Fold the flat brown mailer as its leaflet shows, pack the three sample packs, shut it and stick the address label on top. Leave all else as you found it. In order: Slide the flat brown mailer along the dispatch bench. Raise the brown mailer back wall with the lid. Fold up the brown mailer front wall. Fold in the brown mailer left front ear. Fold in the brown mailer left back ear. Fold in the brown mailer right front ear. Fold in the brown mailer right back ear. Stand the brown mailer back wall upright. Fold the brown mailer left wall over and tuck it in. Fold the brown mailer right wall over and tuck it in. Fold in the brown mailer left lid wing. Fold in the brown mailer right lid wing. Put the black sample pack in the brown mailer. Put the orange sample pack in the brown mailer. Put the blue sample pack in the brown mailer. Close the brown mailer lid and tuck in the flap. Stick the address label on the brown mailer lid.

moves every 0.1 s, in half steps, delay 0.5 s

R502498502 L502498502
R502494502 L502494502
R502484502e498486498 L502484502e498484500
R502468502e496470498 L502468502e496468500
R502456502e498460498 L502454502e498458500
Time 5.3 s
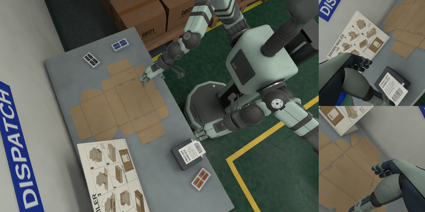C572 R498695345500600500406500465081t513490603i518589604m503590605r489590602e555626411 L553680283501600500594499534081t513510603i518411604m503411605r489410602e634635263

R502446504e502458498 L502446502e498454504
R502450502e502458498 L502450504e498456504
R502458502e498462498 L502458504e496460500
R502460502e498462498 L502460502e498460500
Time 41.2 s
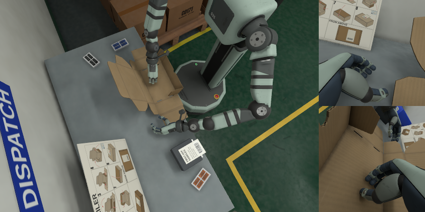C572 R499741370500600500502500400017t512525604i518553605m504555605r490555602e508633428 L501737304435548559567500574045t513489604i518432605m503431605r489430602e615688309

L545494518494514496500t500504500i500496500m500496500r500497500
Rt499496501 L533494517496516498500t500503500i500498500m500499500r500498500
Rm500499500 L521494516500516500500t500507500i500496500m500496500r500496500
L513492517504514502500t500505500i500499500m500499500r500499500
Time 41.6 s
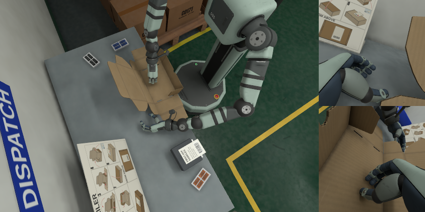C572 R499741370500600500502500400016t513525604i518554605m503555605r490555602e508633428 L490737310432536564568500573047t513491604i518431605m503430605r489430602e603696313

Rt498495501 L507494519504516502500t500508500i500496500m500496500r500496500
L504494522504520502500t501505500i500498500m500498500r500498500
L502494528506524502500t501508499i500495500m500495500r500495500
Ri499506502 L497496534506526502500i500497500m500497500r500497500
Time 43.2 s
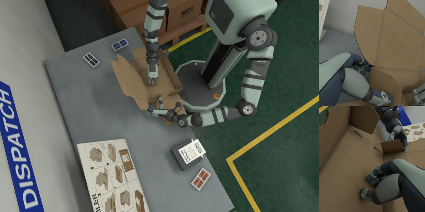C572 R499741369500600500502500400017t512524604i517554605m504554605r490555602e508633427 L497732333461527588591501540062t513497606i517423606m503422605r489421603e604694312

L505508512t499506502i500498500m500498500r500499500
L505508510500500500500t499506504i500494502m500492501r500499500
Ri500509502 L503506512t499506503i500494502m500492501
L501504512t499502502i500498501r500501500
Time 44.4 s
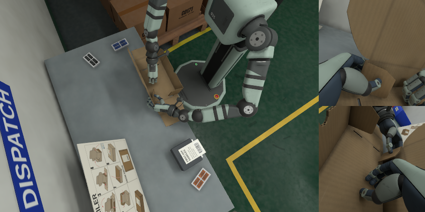C572 R499741370500600499502499400017t513524604i518554605m504555605r490555602e508633428 L499735341460526588591500541020t514467602i517437606m503433604r489426603e606696313

L490502503m500505500r500511499
L492502503t500493498i500504499m500501499r500506499
Ri501510502 L492502503t502479493i500512497m500503498
L494502504t503468486i500518495m500507497
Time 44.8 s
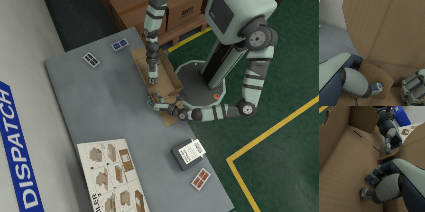C572 R499741370500600499502499400017t513525604i518554605m504555605r490555602e508633428 L499735342461526588591500541026t512476604i517438605m503438605r489433603e606696314

L496500502t503473486i500518494m500508497
Rt497496501 Lt502484491i499517494m500506498
Lt502484491i499519493m501506498
Ri500510502 Li499519492
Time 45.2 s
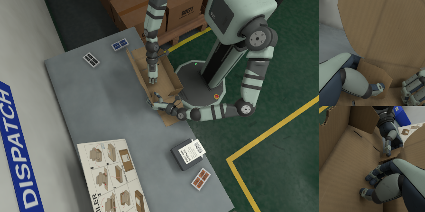C572 R499741370500600499502499400017t513525604i518554605m504555605r490555602e508633428 L497735343461526588591500541022t513475604i517440605m503442605r489444602e604697314

Lt502479489i500523491m501510497r500503500
Lt502479488r500505500
Lt502480489i502521492
L502502502t502484492i504516495m500508497
L504502502t501490496i501510497m500505498
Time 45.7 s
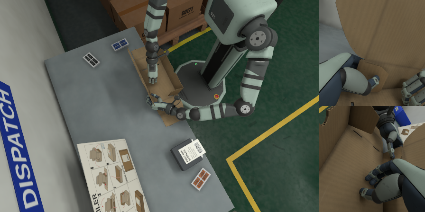C572 R499741370500600499502499400017t513525604i518554605m504555605r490555602e508633428 L496735343461526588591500541003t514461600i517445604m504446603r489444602e603697314

L504498500t499497499i497504499m500501500r500499500
L506498500t499499500i496500500m500501500
Ri500510501 L508500499t500499499i498500499m500500499
Rt497495500 L508500497t500498499i499501499m500501499
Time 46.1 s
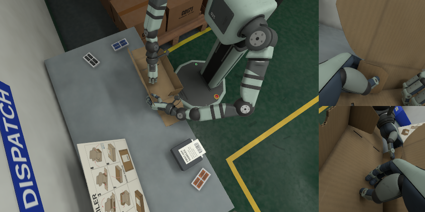C572 R499741370500600499502499400017t513525605i518554606m504555605r490555602e508633428 L496735343460526588591501541002t514462601i517446604m504448604r489448602e603697314

L508500497t500499499i499501499
L508500495t500501499i499499499m500500499r500499499
L509500491t500507500i498495500m500496499r500495499
Rt497495501 L511502489t500508501i500496500m501498499r501498499
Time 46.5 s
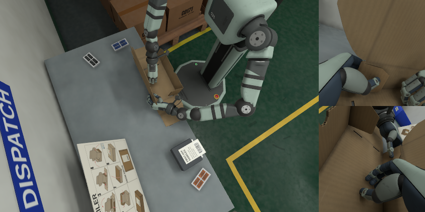C572 R499741370500600499502499400017t513525605i518554606m504555605r490555602e508633428 L497735343461526588591501541006t513464602i514445605m503446605r489446602e604697314

L511504489t500514502i501495501m501495500r501495499
L511504489t500515502i502496500
L511504487t500519502i501493501m500495501r500494500
Rm500500501 L509502487t500510501i503496500m500498500
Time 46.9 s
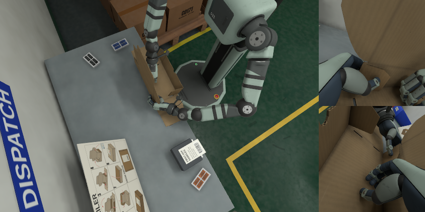C572 R499741370500600499502499400017t513525604i518555605m504554605r490555602e508633428 L499735342461526588591501541008t513465601i513443604m503444605r489444602e606696314

Rt497495502i500510503 L507500485t500505501i503493500m500495500r500494500
L503498482498500498500i503494500m500495500r500497500
L502496480496500498500t500504500i502492500m500492500r500496500
Ri501511502 L500496478t500502500i501497500m500496500r500498500
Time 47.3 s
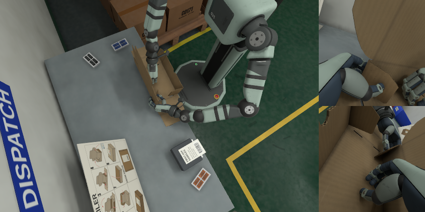C572 R499741370500600499502499400017t513525604i518555605m504554605r490555602e508633428 L501735340461526588591500541031t513480603i514437605m504437605r490438601e607695313

L498494474496500500500t500505500i500495500m500496500r500495500e498498498
Ri501511501 L496494472496500498500t500506500i500494500m500496500r500494500
L496494474496500498500t500506500i500495500m500497500
L496494478i500499500m500499500
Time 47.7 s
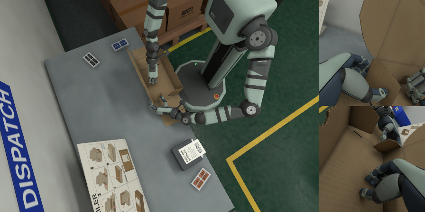C572 R499741370500600499502499400017t513525605i517554606m504554606r490555602e508633428 L503735336461527588591500541047t512488604i518428605m503430605r490432602e608694312

Rt496495500m500500499 L497496488i500502500
Li500503500
Li500503500
Li500503500
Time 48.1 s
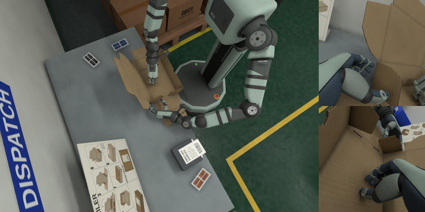C572 R499741370500600499502499400017t513525605i518554606m504554606r490555602e508633428 L503734330461530587591500541059t512494604i518421605m503425605r490426602e608693311

R499520508i500508501 L500494496
R504506506t496495501 L510472479498500500500
R506490504502502500500 L519450469494504500500t500497500i500503500m500502500r500503500
R507470507500506500500 L521442490482514503500i500502500m500501500
R502458520496510496500t502500500i500499500m500502501r500502500 L518442520469522506500t501489500i499506500m500503500r500505500
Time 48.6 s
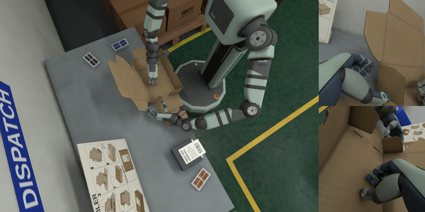C572 R499741369500600499502499400018t513524604i518555605m504554605r490555602e508633428 L502734328461531587591500541061t512497604i518423605m503424605r490425602e607692311

R483472555487520485500t503502499i500495499 L511446535465524505500t500498500i500502500m500502500r500502500
R465492583478532474500i500494499 L501452538468524503500t500497500i500505500m500505500r500504500
R462502595473538468500t502502499 L495464542468524503500t500498500i500505500m500505500r500504500
R470504594473538468500t501499500i500500499m500502500r500502500 L494476546465526505500t500495500i500505500m500505500r500505500
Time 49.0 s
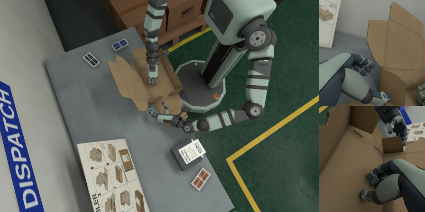C572 R500740370500600500501500400024t510521605i518561606m504554605r490555602e508631428 L504728323462532587592501540059t512496604i518425605m503425605r490425602e610688308

R483500591472538470500t501498500i500502500m500503500r500503500 L500488550461530507500i500505500m500505500r500505500e470484498
R493496592472538470500t500498500i500502500r500502500 L504496552455532506500t500496500i500505500m500505500r500505500e464486499
R504498593473538468500t500497500i500503500m500503499r500503500 L505510557451536506500t500496500i500505500m500505500r500505500
R514498593473536468500i500501500r500501500 L503522560447538508500t500496500i500505500m500505500r500504500
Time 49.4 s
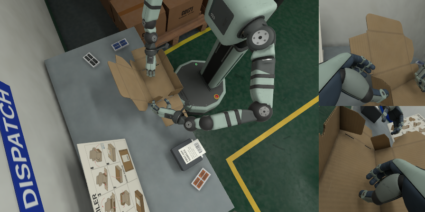C572 R497734379510599491485492401023t512522605i518558606m504556606r490557602e503628440 L507717328475551582597511522049t513491604i518430605m503428605r490429602e610678305

R530500595472536470500t500496500i500503500m500504500r500503500 L503536560443540507500t500496500i500504500m500505500r500504500
R547502590472538470500t500498500i500502500m500502500r500502500 L503546560443542507500t500496500i500505500m500505500r500504500
R564506579474536470500t500496500i500504500m500504500r500504500 L501554560443542507500t500496500i500503500m500505500r500504500
R577508564474534472500t500498500i500502500m500501500r500502500 L497562558447540508500t500496500i500504500m500505500r500504500e432508523
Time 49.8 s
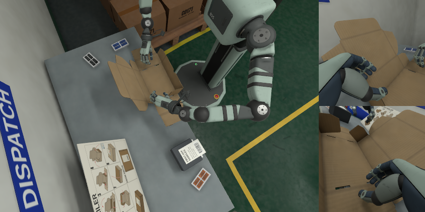C572 R492734399526590466455480413025t513521604i518559605m503558606r490559602e492635465 L506715338489573568598518496038t513486604i518436605m503434605r490436602e605673304

R585508537476532472500t500495500i500504500m500504500r500504500 L494564552455532506500t500496500e440516525
R584508509476532472500t500498500i500502500m500501500r500502500 L495562542467522505500t500492498i500504499m500502499e452520524
R564508477476532474500t500495500i500504500m500505500r500504500e531616517 L498550522484512503500t501483495i500509497m500505498
R546506454476534472500t500495500i500505500m500505500r500505500e530616496 L502540504t500501500i500499500m499500500
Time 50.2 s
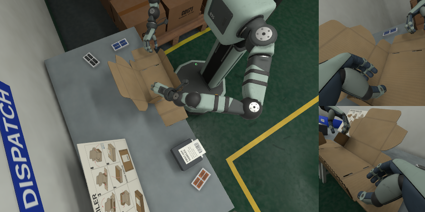C572 R498734418532573440428478434032t512517604i518561605m503562605r490562602e492647491 L507723350501594535590514459028t513481604i518442605m504441605r490441602e594670305

R530504446478530474500r500504500e530604480 L502532496t500498500i500501500m500501500
R520502449484524479500e526582474 L504526494t499508503i500495502m500498501
R510502471491514487500 L504522494t499506502
R503502490496506496500 Lt498507502i500495501m500498501
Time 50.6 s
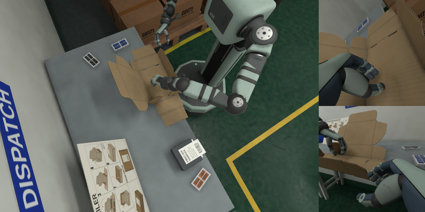C572 R515735426528554421410486458039t512514604i518565605m503565605r490566602e499667505 L506737360500600501577501436018t513476604i518446605m504445605r490445602e581673310

L504524496t498509502i500495501m500498501
Li500494502m500497502
R500500498 Lt497510502i500494502
Lt497511503i500493502
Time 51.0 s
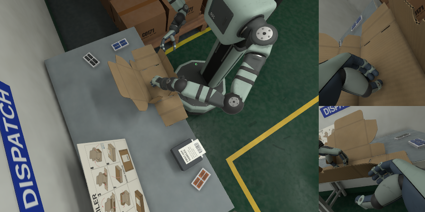C572 R522735416517536408402499481048t512509604i518570605m503570605r490570602e505689503 L506742360499600500575501434009t514470603i518449604m503447604r490445602e580675311

R494496498 Lt497512503i500492502m500496502
R484492495500498500500e500482520 Lt496512503m500495502
R469488489500492500500t500497500i500503500m500503500r500503500e494460528 Lt496513502i500492502
R457484484500482500500t500496500i500504500m500504500r500504500e480434522 Lt495514502m500495501
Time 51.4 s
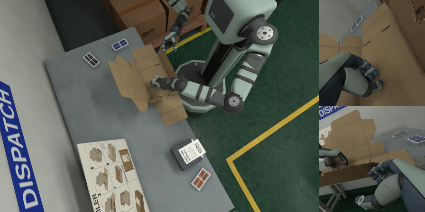C572 R522735415515534407401500484048t512509604i518570605m503570605r490570602e506692502 L506742360499600500575501434011t514471603i518449604m503448605r490445602e580675311

R453484480500474500500t500498500i500503500m500502500r500502500 Lt495515502
R459490481500472500500t500496500i500506500m500504500r500504500 Lt495515502i500492502
R472492476500476500500t500498500i500504500m500503500r500502500 Lt494516502
R485490463502482500500t500495500i500508500m500505500r500505500
R494490453502490500500t501495500i500509499m500504500r500504500 Lt494516502i501491502m499498501
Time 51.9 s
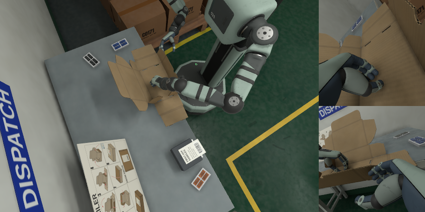C572 R518734414518534408402500481049t512508604i518570605m503570605r490571602e505687505 L505742360499600500575501434013t514472604i517447605m504446605r490445602e580675311

R500492452500496500500i501509499 Lt494517502
R503496458t500502500i501502500m500498500r500498500 Li501491502m499499501
R505498468i501498500 Lt493517501i501491501
R504500474i500494500m500497500 Lt493518501m500500501
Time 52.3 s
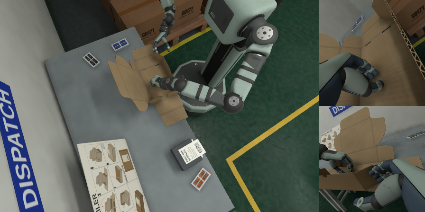C572 R511731410535534413407500463057t512504604i517573605m503575605r490575602e500674506 L505742361499600500575501434014t514473604i517447605m504444605r490445602e580675311

R502502476t500504500i500494500m500496500r500496500
R502504478t500505500i500493500m500495500r500496500 Lt493517501m501500500
R502504480t500505500i500493500m500495500r500496500 Lt493517501
R501504482t500505500i500494500m500495500r500495500 Li500496500m501500500
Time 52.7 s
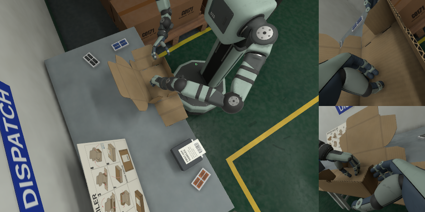C572 R510730401539534414409500459067t513500604i518582605m503578605r490578602e496673498 L505742361499600500575501434016t514474604i518446606m503444606r490445602e580675311

R501504484t500504500i500495500m500496500r500495500 Lt495511501i500499500m500501500
R503504486t500504500i500499500m500495500r500495500 Lt499499500i499505499m500503499
R503504486t500504500m500496500r500496500 Lt500492498i499509498m500504499
R503502484t500499500m500498500r500495500 Lt501486496i499513497m500505498
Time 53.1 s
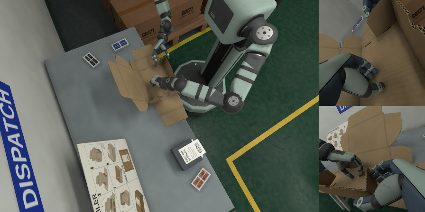C572 R510730396539534414409500459056t513505604i518574605m503573605r490574602e495674494 L505742361499600500576501434019t513476604i518442606m503445606r490445602e580675311

R503502486t501508499i500495500r500496500
R503504488t501509499i500494500 Lt501491497i500511498
R505504490t501511499i500493500m500498500r500497500 Lt499511503i500502500m500496501
R507502489t500511499i500493500m500496500r500496500 Li500501501
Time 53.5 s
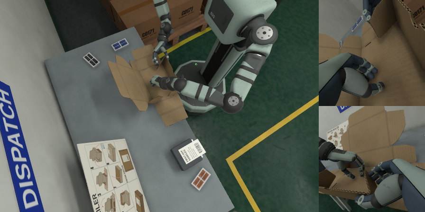C572 R510731393539534414409500459046t512510604i518568605m503568605r490568602e495676491 L505742361499600500575501434019t513475604i518441606m504445606r490445602e580675311

R509502489t500510498i500492499m500495499
R509504491t501511498i500492499m500495499r500496500
R508506495t501511498i500492498m500495499r500496500 Lt499506501
R508506495t501511499i500493499m500495500r500496500 Lt499506502i499503500
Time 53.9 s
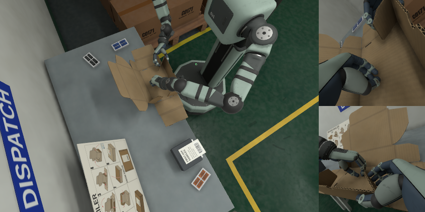C572 R511732391539534414409500459040t513513604i518566605m503566605r490563602e494677489 L505742361498600501575502434003t514463601i518445605m504450604r490445602e580675311

R508504495t501510498i499493499m500495500r500497500 Lt499507502
R506504495t500510498i499493499m500495500r500497500 Lt499507502i499503500
Rt500510497i500492498m500495499r500496500 Lt499508501i500504499
R498500498t500510497i500492498m500495499r500496500 Lt499509501
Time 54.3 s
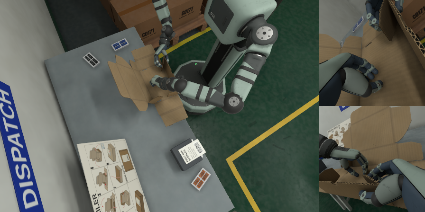C572 R513732389539534414409500459025t513521603i518558605m503561604r490559602e494678487 L505742361498600501575502434014t513472603i518444606m504446605r490445602e580675311

R496498498t500511497i500492498m500495499r500496500
R494496500t500505498i500496499m500499500r500499500 Lt499509502
R492494501t500500499i500501500m500502501r500502500 Lt499510502i499504499
R490494501t500501499i500500499m500501500r500502500
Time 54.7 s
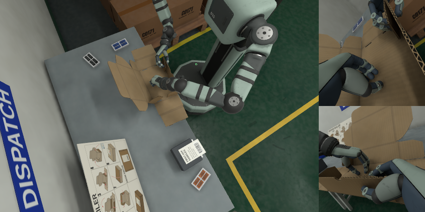C572 R514733389539534414409500459010t514530602i517551604m503555604r490555602e495680486 L505742361498600501575502434015t513472604i517444606m504446605r490445602e580675311

R490494503m500502500 Lt499511502i499505499
R490494505m500501500 Lt499512502
R491496507
R491498507t501501499i500503500m500503500r500504500 Lt499513502
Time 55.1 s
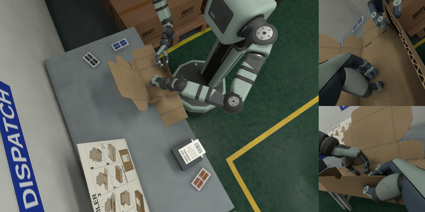C572 R514733389539534414409500459006t513531603i518549604m503550604r490550603e494679486 L505742361498600501575502434016t513473604i518445606m504446605r490445602e580675311

R491498509t501497500i499508501m500507501r500508500 Li500504499
R491498511t501501499i499504501m500504500r500504500 Lt499514502
R495498514t500498500i500506501m500505501r500506500
R497496516t500501499i500502500m500502500r500502500 Lt498515503
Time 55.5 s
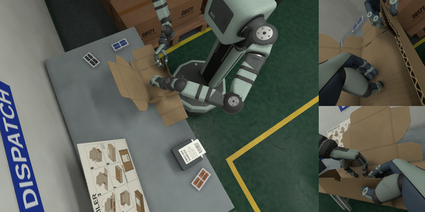C572 R512732390539534414409500459011t513528603i518550603m503552604r490552603e494677488 L505742361498600501575502434015t513473604i517445605m504446605r490445602e580675311

R497496518t499495500i500507500m500505500r500507500 Lt498516503
R496496522t499497500i500503500m500502500r500503500 Lt498517503
R496496526t499492501i500506501m500505501r500505499 Li501498501
R500496530i501502501m500503501r500502499 Lt497519503i500497501
